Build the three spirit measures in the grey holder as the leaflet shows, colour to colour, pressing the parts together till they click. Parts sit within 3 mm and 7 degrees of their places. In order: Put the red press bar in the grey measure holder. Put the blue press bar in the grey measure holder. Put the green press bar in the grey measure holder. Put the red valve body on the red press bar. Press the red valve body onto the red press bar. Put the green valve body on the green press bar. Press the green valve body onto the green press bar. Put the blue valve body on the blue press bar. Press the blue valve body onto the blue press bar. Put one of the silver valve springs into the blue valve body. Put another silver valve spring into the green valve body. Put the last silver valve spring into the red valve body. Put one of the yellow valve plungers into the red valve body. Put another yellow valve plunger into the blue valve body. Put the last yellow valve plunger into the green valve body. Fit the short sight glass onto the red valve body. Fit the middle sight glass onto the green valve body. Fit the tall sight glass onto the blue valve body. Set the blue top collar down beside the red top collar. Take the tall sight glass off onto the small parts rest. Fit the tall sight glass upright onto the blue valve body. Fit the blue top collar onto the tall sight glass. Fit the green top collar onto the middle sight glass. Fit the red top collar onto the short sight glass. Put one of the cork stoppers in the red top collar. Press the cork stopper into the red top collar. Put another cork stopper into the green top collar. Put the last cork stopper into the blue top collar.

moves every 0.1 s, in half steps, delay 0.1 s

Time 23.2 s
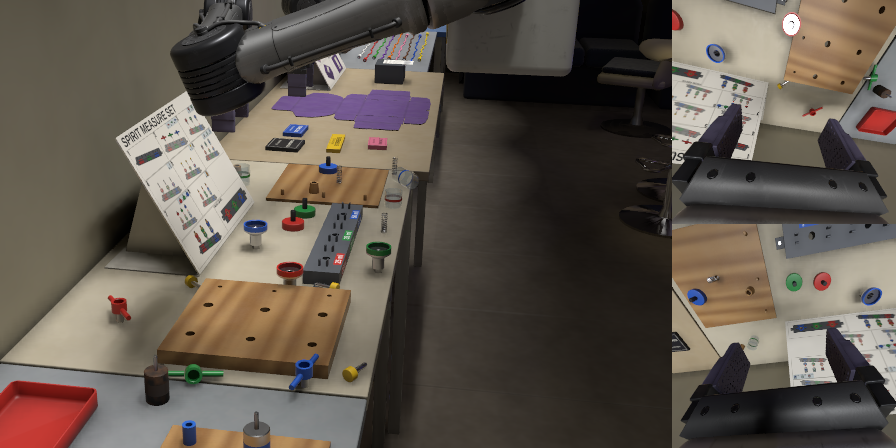C521 R484601725500600500488500401094e562545744 L458592616500600500488500401094e464552535

hold
B500496500
B500487499
B499474498
B499462497
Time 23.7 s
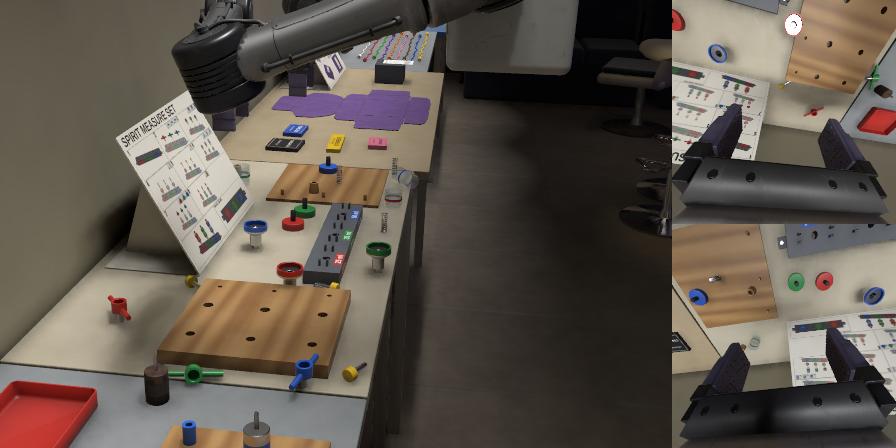C521 R485602730500600500488500401094e564545750 L458592621500600500488500401094e464552540

B499451496
B499444496
B499439496
B499437496
